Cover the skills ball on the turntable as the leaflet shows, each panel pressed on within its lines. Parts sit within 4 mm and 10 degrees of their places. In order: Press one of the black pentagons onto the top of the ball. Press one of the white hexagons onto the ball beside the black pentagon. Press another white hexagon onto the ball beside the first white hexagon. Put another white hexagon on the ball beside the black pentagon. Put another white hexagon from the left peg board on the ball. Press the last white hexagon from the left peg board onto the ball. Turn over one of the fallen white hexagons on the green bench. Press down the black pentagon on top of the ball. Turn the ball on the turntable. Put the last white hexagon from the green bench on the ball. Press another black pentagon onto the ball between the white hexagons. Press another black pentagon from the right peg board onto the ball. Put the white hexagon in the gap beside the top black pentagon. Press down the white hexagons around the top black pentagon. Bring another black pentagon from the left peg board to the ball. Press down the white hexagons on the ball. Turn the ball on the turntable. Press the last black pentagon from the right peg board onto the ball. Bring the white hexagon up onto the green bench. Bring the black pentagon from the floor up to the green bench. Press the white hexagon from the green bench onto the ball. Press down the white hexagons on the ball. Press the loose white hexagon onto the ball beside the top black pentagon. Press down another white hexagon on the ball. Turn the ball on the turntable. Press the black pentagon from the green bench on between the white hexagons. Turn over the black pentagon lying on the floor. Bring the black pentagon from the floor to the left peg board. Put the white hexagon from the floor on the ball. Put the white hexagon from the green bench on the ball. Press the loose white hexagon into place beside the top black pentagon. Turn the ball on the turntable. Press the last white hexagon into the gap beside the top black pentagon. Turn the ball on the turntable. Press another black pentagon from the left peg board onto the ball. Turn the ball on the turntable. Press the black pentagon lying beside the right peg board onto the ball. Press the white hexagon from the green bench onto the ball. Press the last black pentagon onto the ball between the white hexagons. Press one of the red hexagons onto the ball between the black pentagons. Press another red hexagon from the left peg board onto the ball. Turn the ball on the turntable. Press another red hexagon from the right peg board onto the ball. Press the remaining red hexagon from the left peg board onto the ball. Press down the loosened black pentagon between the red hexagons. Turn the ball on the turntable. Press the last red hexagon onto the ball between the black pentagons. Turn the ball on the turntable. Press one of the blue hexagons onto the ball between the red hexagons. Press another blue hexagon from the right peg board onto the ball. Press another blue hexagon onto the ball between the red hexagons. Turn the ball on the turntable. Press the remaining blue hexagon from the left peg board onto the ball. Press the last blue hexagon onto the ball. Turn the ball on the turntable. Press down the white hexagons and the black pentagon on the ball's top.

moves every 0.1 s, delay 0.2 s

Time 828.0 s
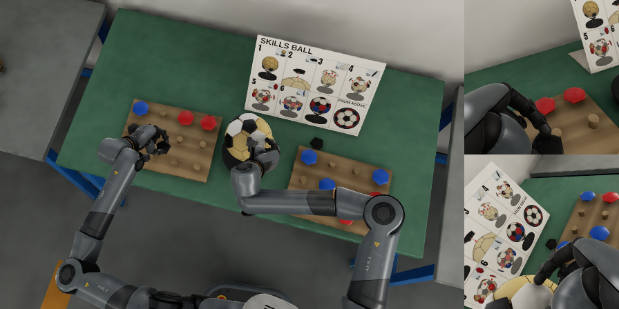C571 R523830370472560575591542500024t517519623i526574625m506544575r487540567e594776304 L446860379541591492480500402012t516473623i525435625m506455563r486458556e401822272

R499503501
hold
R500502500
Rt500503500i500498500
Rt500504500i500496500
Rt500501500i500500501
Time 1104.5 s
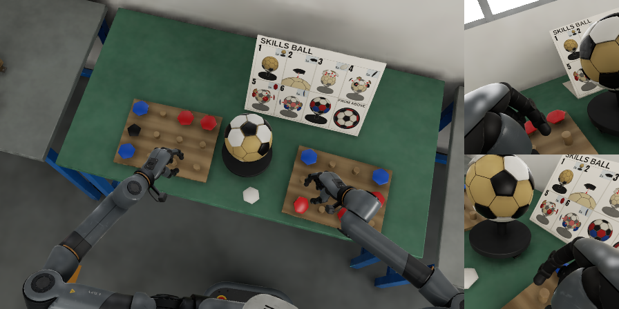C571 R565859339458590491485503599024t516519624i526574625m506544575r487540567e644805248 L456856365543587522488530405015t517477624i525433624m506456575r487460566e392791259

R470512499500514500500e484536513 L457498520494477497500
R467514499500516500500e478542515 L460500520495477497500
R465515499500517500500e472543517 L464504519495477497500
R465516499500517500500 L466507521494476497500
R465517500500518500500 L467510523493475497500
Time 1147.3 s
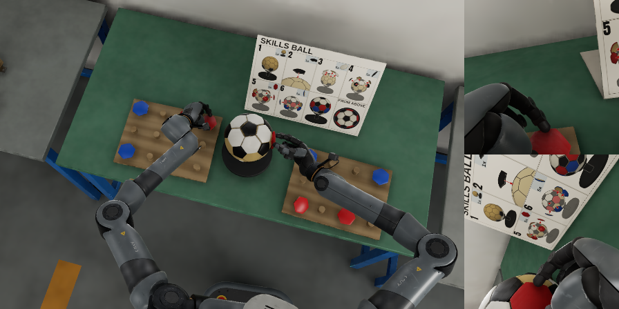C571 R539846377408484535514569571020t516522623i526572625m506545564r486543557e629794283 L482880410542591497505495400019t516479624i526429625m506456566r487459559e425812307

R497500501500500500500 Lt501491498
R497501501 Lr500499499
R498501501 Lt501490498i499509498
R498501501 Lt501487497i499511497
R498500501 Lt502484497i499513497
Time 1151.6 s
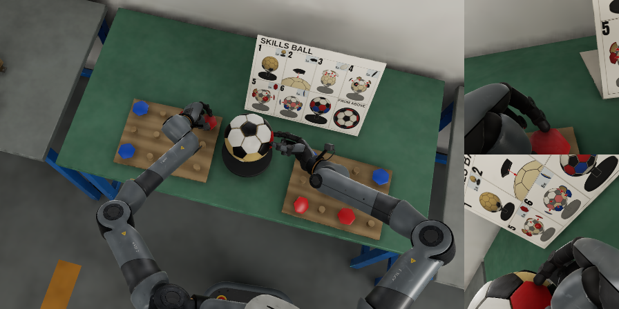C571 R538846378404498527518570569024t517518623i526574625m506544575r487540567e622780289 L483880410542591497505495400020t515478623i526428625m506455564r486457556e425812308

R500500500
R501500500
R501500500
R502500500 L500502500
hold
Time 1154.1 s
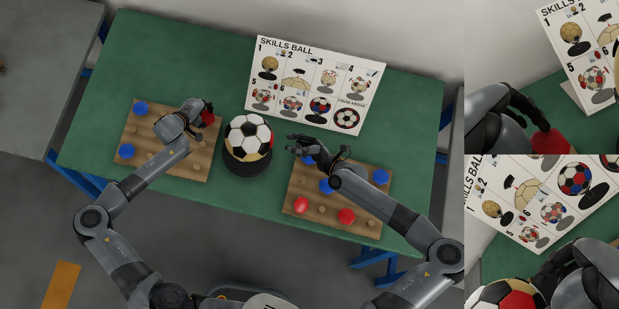C571 R550845374402504518516565574024t517519623i526574625m506544575r487540567e633788277 L482858404531594509471519406020t516478623i526428625m506455564r486457556e413800301

R527502487509488491500 L501479480515522507500t502485497i499514497
R528503487509487491500 L501481481514520507500
R528503486508487490500e505505488 L501484482513518506500t502486497i499513497
R527504485508488490500e505501488 L502485483512517505500t502487498i499512497
R526505484509488490500e505500488 L502487483512517506500t502489498i499511497
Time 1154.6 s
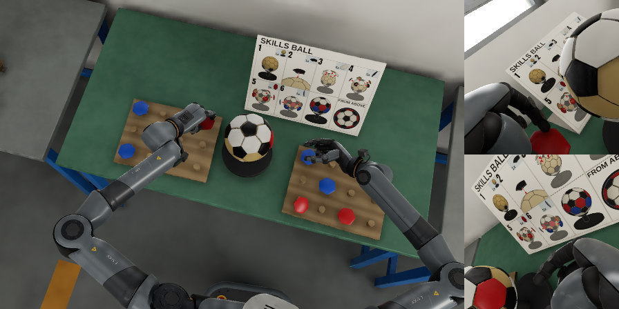C571 R565846367402520499509550586024t517519623i526574625m506544575r487540567e639799265 L482846394526593527434537435019t515478623i526428625m506455564r486457556e406789293

R526507483509487490500e504500490 L502488482512518506500t502490498i499509498
R526507483509487490500 L502488481513519506500t502492498i499508498
R525508483509487491500 L502488479514520507500i499507498
R524509483509487490500 L502489479515521508500t502493499
R522509482508488490500 L503489479515522507500t502490498i499509498
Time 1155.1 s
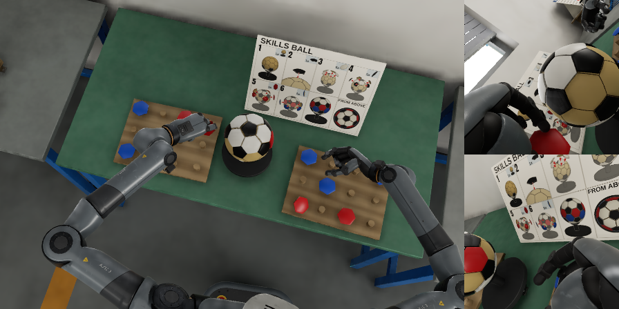C571 R580850358410540481496534594024t517519623i526574625m506544575r487540567e642799259 L483838385527587541413541471019t515478623i526428625m506455564r486457556e401788286

R521509482508488490500 L503491480515523507500t503485497i499514497
R520511482509487490500 L503493481516523508500t503483496i499516496
R519511482509487490500 L504495483516523508500t503482496i499517496
R517512482508488490500 L505497485515522507500t503483496i499516496
R515511483508488490500 L505499486515522507500t503484497i499515496e500505503
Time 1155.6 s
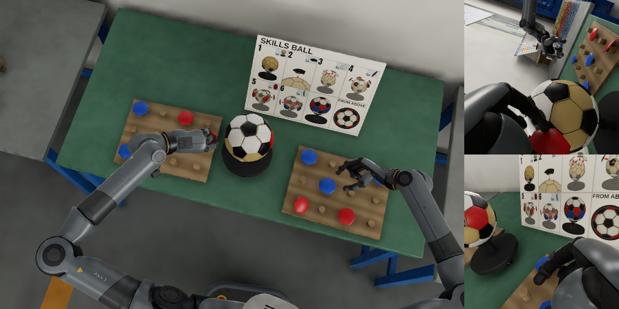C571 R593856348426560471478520596024t517519623i526574625m506544575r487540567e644799253 L485832374535576554406529520019t516478623i526428625m506455564r486457556e399790281

R512512483509487490500 L505501488516522508500t503486497i499514496e501503504
R510513484509487490500 L506501490516522508500t502487497i499512497
R508514485508488490500 L507504493515522508500t502488497i499511497
R506514486508488490500 L507506496515522507500t502489498i499510498
R502514487508489491500 L508507499514520507500
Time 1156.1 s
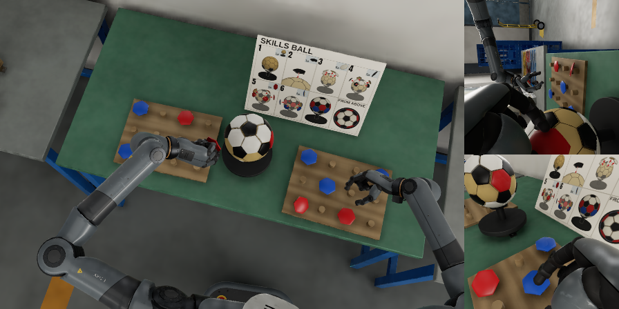C571 R601864338447578467459510591024t517519623i526574625m506544575r487540567e645797248 L488831366549564559422503562019t515478623i526428625m506455564r486457556e399792282

R500512489507490492500 L508508501513518506500i499511498
R499511491506492493500 L508508502511515505500i499511497
R498511492504494495500 L508509504508511504500
R496510494502496497500 L508509505506507503500t502494499i500506499
R497507497 L507509506503504502500t502496499i500503499m500500501r500500501
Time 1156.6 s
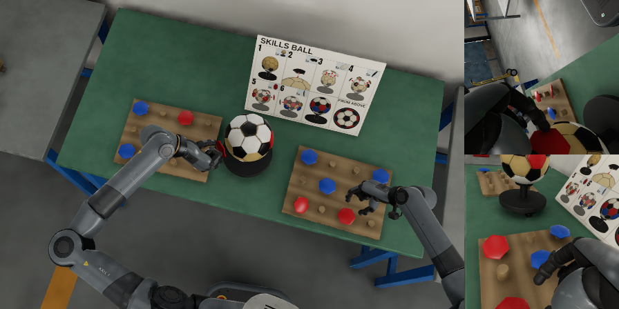C571 R603871331467589470443506582024t517519623i526574625m506544575r487540567e646796245 L493835366563555554450475583019t515478623i526428625m506455564r486457556e403799288

R498504498 Li500504499m500500502r500500502
L501501501t501495499
Lt501493499i499506499
Li499507499m500500499
Lr500500499
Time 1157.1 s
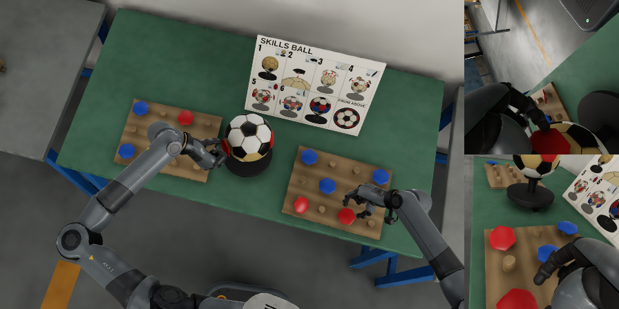C571 R602875330470591471440506580024t517519623i526574625m506544575r487540567e646796245 L496838368565554553457469585020t516478623i526428625m506455565r486457558e406802292

Lt501493499
R498502498e500497501 L501503500501499499500m500500499
R494506495 L501508501501497498500r500500499e498500497
R492508493501500500500 L502510502500497497500
R493510493 L503510502499497497500
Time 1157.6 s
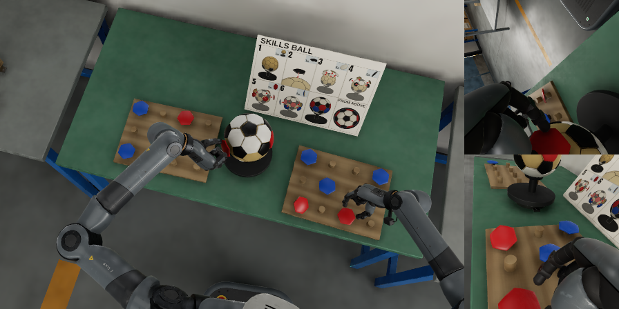C571 R602875329470591471440506580024t517519623i526574625m506544575r487540567e646796245 L496839368565553554456469584020t516478623i526428625m506455564r486457557e405803291

R495509496 L503508502500497498500
R498507498 L502504502500499499500
R500505499 L502501501
R500505500 Lt501494499
Li499506499
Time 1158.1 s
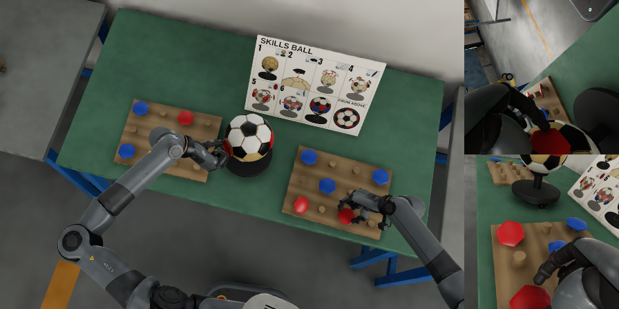C571 R599880327470591471440505580024t517519623i526574625m506544575r487540567e646796244 L497843369565551556451472583020t516478623i526428625m506455564r486457557e406805291

R500501500
Rt500502500i500496500
Rt500503500i500496499
Rt501511499i499489498m500500498r500501498
Rt501518496i498483495m500500497r500500497
Rt501519496i498483495
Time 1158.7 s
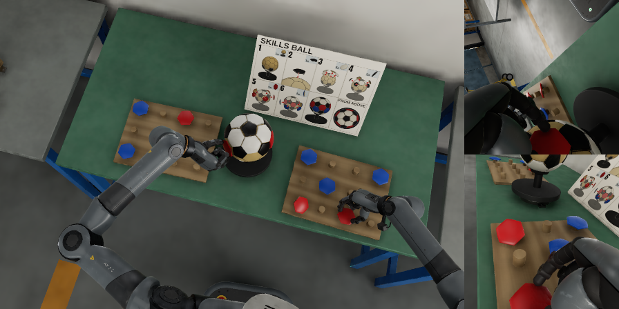C571 R599881327470591472441505580022t517519624i526572625m506544575r487540567e646797244 L497843369565551556451472583020t516478623i526428625m506455564r486457557e406805291

Rm500500497r500500497
Rm500500497r500500497
Rt502518496m500500497r500500497
Rt502516496i499485496m500500497r500500497
Rm500500497r500500497
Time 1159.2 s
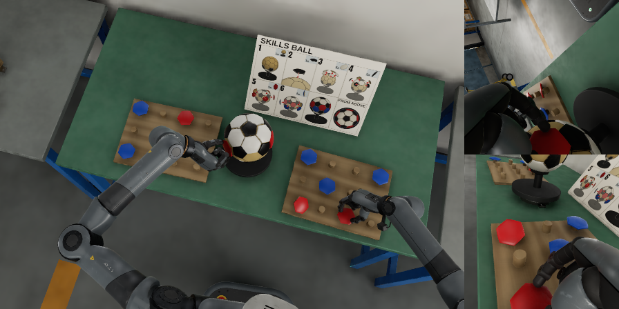C571 R599881327470591472441505580020t516521624i526571625m506544570r487540563e646797244 L497843369565551556451472583020t516478623i526428625m506455564r486457557e406805291

Rt502515497i499486497m500500497
Rt502514497m500500497r500501498
Rm500500497r500501498 L501500500
Rt502513498i499488497m500501498
Rt502511498i499489497r500501499
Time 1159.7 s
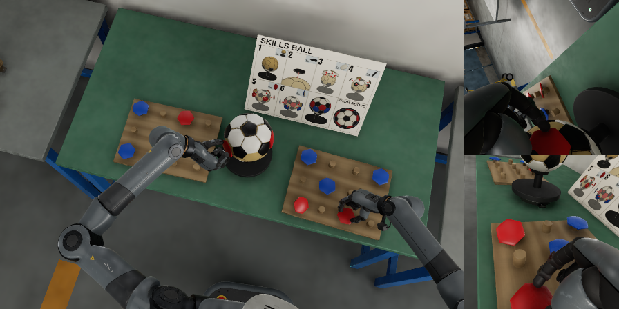C571 R599881327470591472440505580020t516521623i526571625m506544566r487540559e646797244 L497843369565551556451472583020t516478623i526428625m506455564r486457557e406805291

Rt501510498i499491497
Rt501509499i499492498r500502499
L500500501
Rt502513497i499488497 L499501501501499499500
Rt502515497i499486497 L500501501
L501500501501500499500
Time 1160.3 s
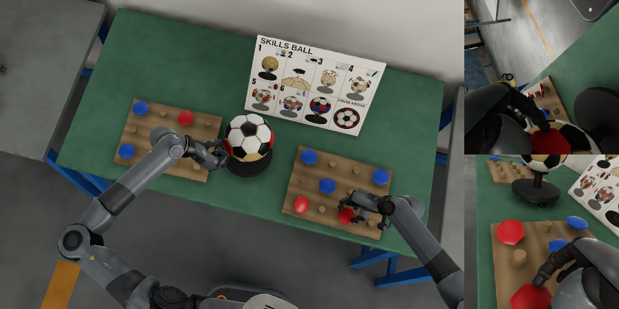C571 R599881327470591472440505580021t516521624i526571625m506545564r486543556e646797244 L498843369565551556451472583020t516478623i526428625m506455564r486457557e406805291

L502500502
Rt502514497 L502501502
Rt501512498i499488497 L503501501
Rt501511498i499490497 L503500501
Rt501510498 L502500501
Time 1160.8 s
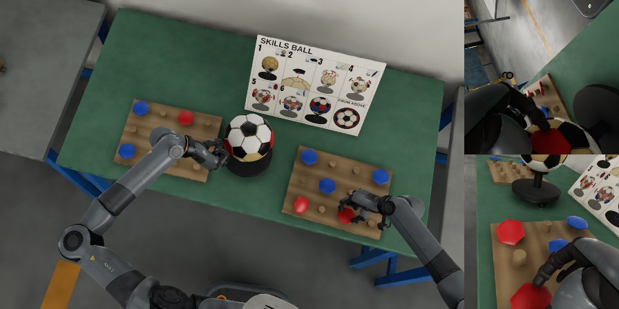C571 R599881327470591472440505580021t516521623i526571625m506545564r486543556e646797244 L498843370565550557450471582020t516478623i526428625m506455564r486457557e406806291

Rt501509499i499491498 L502501502m500500501r500500501
Rt502511498i499490498
R501502500t502513497i499487497 Lt501492499i499508499
L502501501t501490498i499509498m500500499
Lt502489498i499511497r500500499
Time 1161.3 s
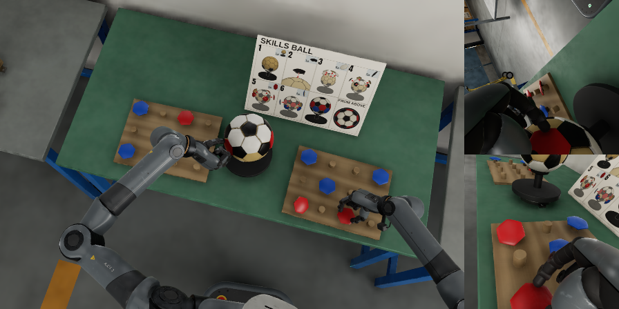C571 R599881327470591472440505580021t516521624i526571625m506545564r486543556e646797244 L499843370565550557450471582020t516478623i526428625m506455564r486457557e406806292

Rt502512498i499488497 Lt502488498
R501501500 L502501502501501498500t502491498i500508498
L501502502502503495500t502493499i500506499
L500502502504505492500t501495499i499504499m500500501r500500501
L500503501504506490500t501497500i500503500m500500502r500500502
Rt502513498i499487497 L500503501503504492500i500502500m500501503r500501503
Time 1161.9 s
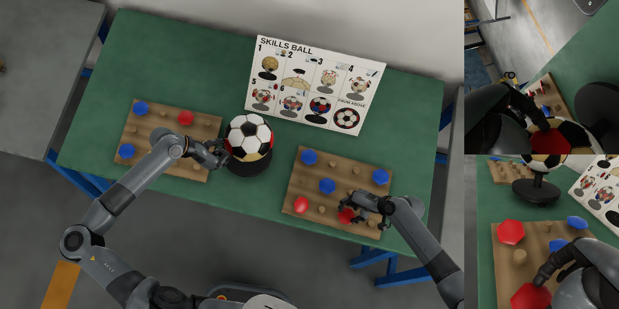C571 R599881326470591472440505580021t516521623i526571625m506545564r486543556e646797244 L498844370568546557451472582020t516478623i526428625m506455563r486457556e406807291

L501502501501502496500t501498500m500501504r500501503
L501501501i500501500m500501504r500501503
R500502501t501512498i499488497 Lt501499500m500500503r500501503
Rt501510498i499489497 Lm500500503
Rt501509498i499490498 L501501500r500500502
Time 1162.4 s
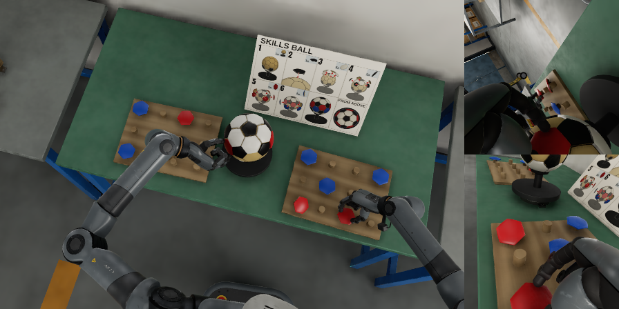C571 R599881326470591472441505580020t516521624i526571625m506545564r486543556e646797244 L498844370576536554453473584019t516478624i526428625m506456568r487459560e407812290

Ri499491498 Lt501500500i500500499m500500503r500500503
L501501500t501501500i500499500m500500504r500501504
Rt501511498i499489497 Lt501502500m500500504
Rt501513498i499488497
Ri499487497 Li500499500r500500501
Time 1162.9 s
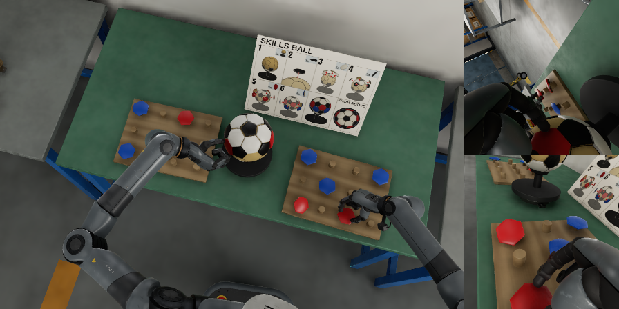C571 R599881327470591472441505580021t516521623i526571625m506545564r486543556e646797244 L498844370576536554453473584020t516479624i526428625m506456573r487460565e407812290

Rt502514497
hold
Rt501513498i499488497 L502500501
L504501502
Rt501511498i499489497 L504501502
Ri499490498 L505501503
Rt501510498i499491498
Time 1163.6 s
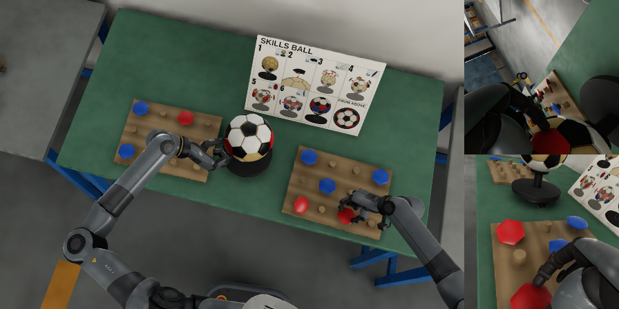C571 R599881327470591472440506580021t516521624i526571625m506545564r486543556e646797244 L499844370576536554453473584022t517481624i526427625m506456575r487460567e407812290

R501502500 L506501503t500499500
Rt501509498
R501502500 L506501503i500499501
Rt502509498
Rt502511498i499490497
Rt502513498i499488497 L505501503t499499500
Ri499487497 L503501502
Rt502514497i499486496 L502500501
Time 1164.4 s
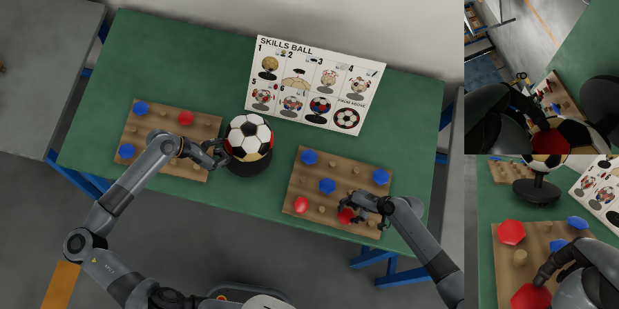C571 R599881326470591472440505580021t516521623i526571625m506545564r486543556e646797244 L499844370576536554453473584022t517481624i526427625m506456575r487460567e407812290

Rt503516497i499484496 L501500500
Rt502514497i499485496 L500500500e498496499
R501501501i499486496 L498500499t500498500
Rt502513497 L498499499
Ri499487497 Lt500499500
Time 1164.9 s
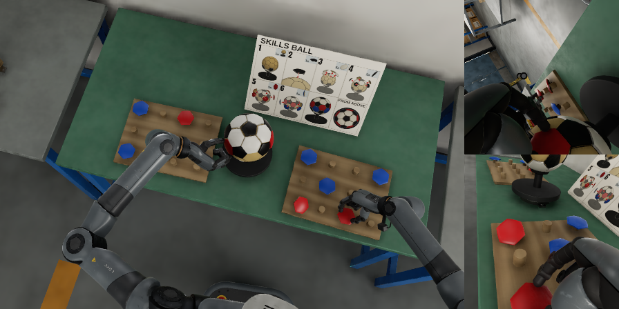C571 R599881326470591472441505580020t516521623i526571625m506545564r486543556e646797244 L498844370576536554453473584022t517481624i526427625m506456575r487460567e407811290

R500501500 Lt500501500i500501500
Rt502514497i499486496 Lt500501500
hold
L499500500
L498500499
Rt502516497i499485496 L497500498
Ri499484496 L496499498
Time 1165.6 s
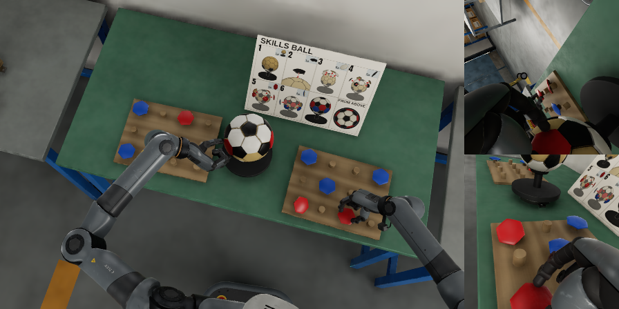C571 R599881326470591472441505580021t516521623i526571625m506545564r486543556e646797244 L498844370576536554453473584022t516480624i526427625m506456575r487460567e406811289

Rt502517497 L494498497
L491497495499499500500
L489496493497496499500
Rt502514497i499487497 L488493493495493499500
Rt502513497i499489497 L491490494491489499500t500505500i500495500
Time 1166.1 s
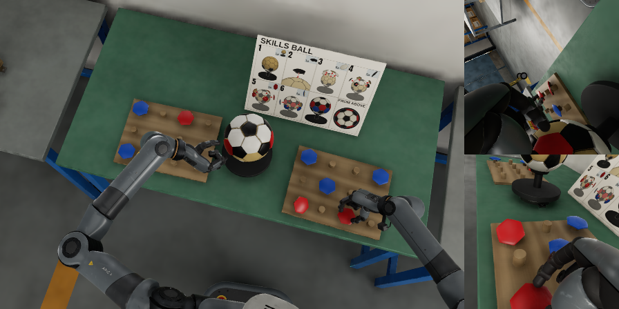C571 R599881327470591471440506580021t516521624i526570625m506545564r486543556e646797244 L494843368576536554452474584022t516480624i526427625m506456575r487460567e404809287

Rt501511498i499490498 L495488496488485499500t500510500i501490500
Rt501510498i499491498 L499486498486481498500t500515500i501485500
L502484500484479498500t500517500i501483500e493474492
L506482502483479498500t500517500i501483499e496473497
L509482503483479497500t500512500e498475501
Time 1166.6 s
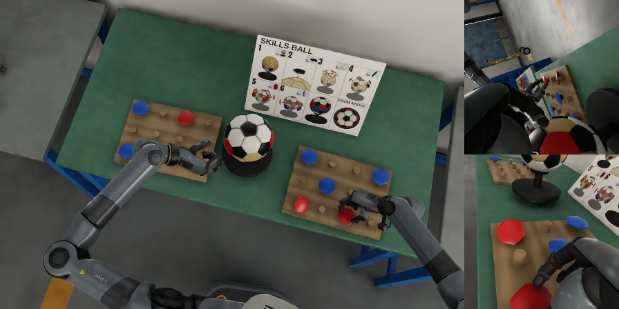C571 R599881327470591471440506580021t516521624i526570625m506545564r486543556e646797244 L490838366562546564432490573035t516489624i527418626m506456575r487460567e399801280

Rt502511498 L510482504484479497500
Ri499490497 L511483506486481498500
L512485506487483498500
L513486507487484498500
Rt502514497i499487497 L514487507488484498500
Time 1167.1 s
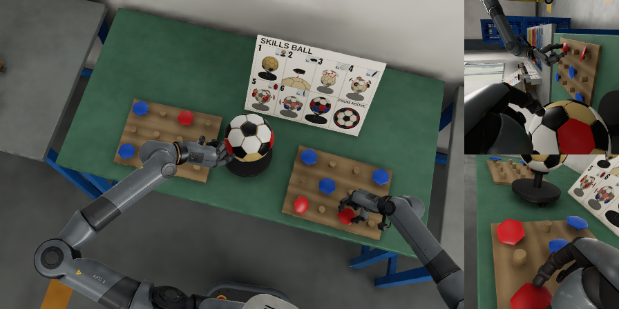C571 R599881327470591471440505580021t516521623i526571625m506545564r486543556e646797244 L494829368538565566410511542061t516506624i528401625m506456575r487460567e398788280

Rt502517496i499484496 L514487507488484498500
Rt502518496i499483496 L514488507488485498500
L515488508488484498500
Rt502516497i499484496 L516489510486482498500
Rt502515497i499486496 L519489511485480498500
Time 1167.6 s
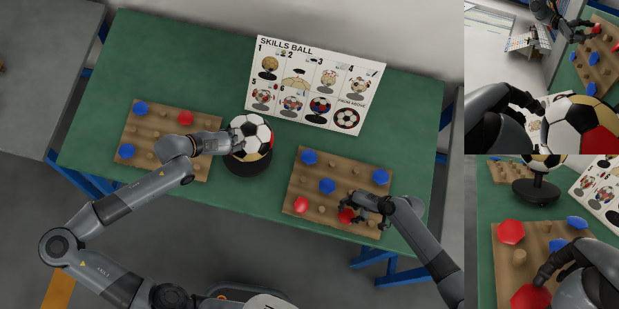C571 R599881326470591471440506580021t516521623i526571625m506545564r486543556e646797244 L500822371521579557402519510061t516506624i528401625m506456575r487460567e402784287

Rt502512498i499488497 L520490512484479498500
Rt502510498i499490497 L519492512483478498500
Ri499491498 L518495512483478498500e523499525
Rt501509499i499492498 L516498511483478498500
Rt501510499i499491498 L514501509484479498500
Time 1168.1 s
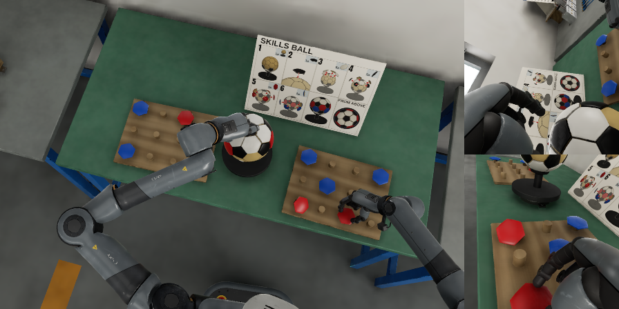C571 R599881327470591471440506580021t516521623i526571625m506545564r486543556e646797244 L510817376505593536407518467061t516506624i528401625m506456575r487460567e412787300

Rt501512498i499489497 L511504507486481498500
L508505506488484498500
Rt501511498 L505507505490487499500
Ri499490498 L504509503493490499500
L503511502496494499500
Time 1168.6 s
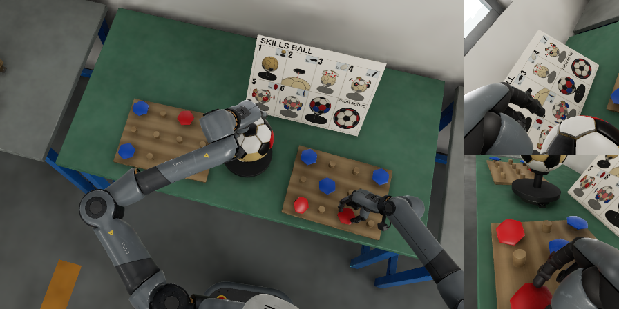C571 R599881327470591471440505580021t516521624i526571625m506545564r486543556e646797244 L517818380500600508427506432061t516506624i528401625m506456575r487460567e423786310

L501509501498497500500
hold
Rt501510498i499491498 L500501500
Rt501509498i499492498 L500500500500500500500
Rt501508498
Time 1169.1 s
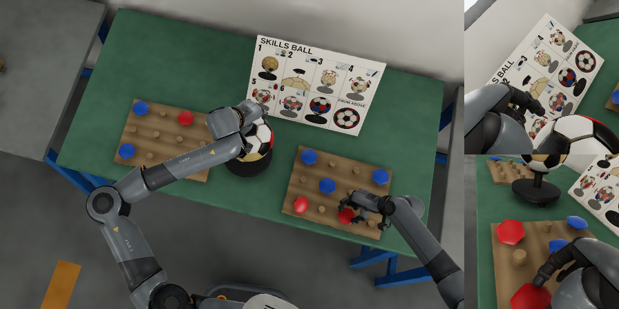C571 R599881327470591471440506580021t516521624i526571625m506545564r486543556e646797244 L518823381500600500435500424061t516506624i528401625m506456575r487460567e426788312

L500502501
Rt501510499i499490498 L498506502
Rt502514498i499487497 L497510502
Rt502516497i499486496 L497510502
Rt502515497 L498510501
Rt502512498i499489497 L500510501
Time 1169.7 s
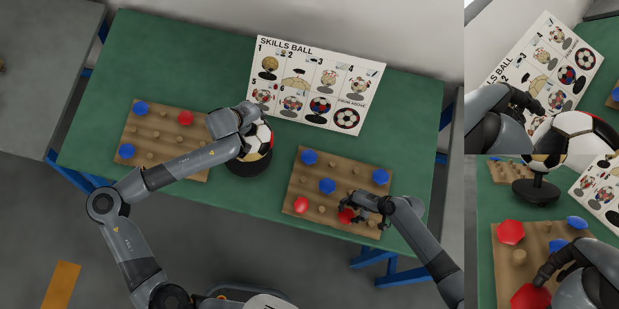C571 R599881327470591471440505580021t516521624i526571625m506545564r486543556e646797244 L517826381500600500435500424061t516506624i528401625m506456575r487460567e426789312

Rt502511498i499490498 L500510500
L500510500
Rt501510498i499491498 L500508500500504500500
L501507501500511500500i500501501
Rt501508499i499492498 L501506501499520500500
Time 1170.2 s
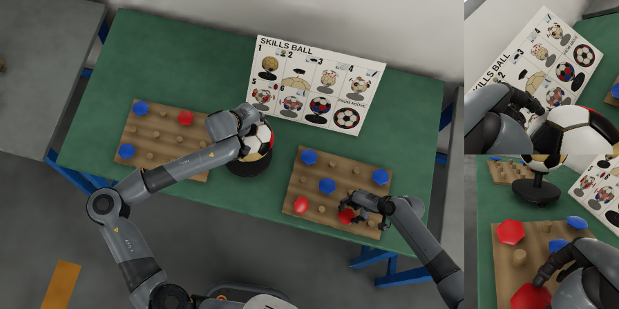C571 R599881326470591472440505580021t516521624i526571625m506545564r486543556e646797244 L517830382500600501434501425063t516508623i528400624m506456575r487460567e425791312

L500506502499529501500t500496501i499503501
L500505502500535501500t500494501i500505501
L501505502500536500500t499493501i499506501
Ri499491498 L501505502499536500500i499507502
Rt501509498 L502504501499537501500t498492502i499508502
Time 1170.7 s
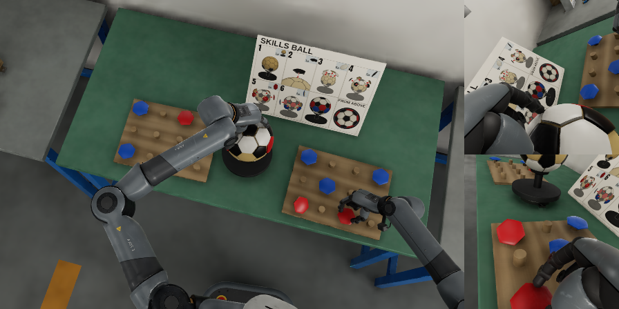C571 R599881326470591472440505580021t516521624i526571625m506545564r486543556e646797244 L517830382500600501407500464066t518510623i529397624m506456575r487460567e428792313

Rt502509498 L502504501500536501500t498491502e530500513
L502505501500534501500t498490502i499509502
Rt502510499 L501505501500529501500t497489502i499509502
L502505500499522501500i499510502
Rt502512498i499489497 L502505500499514501500t497488502i499511502
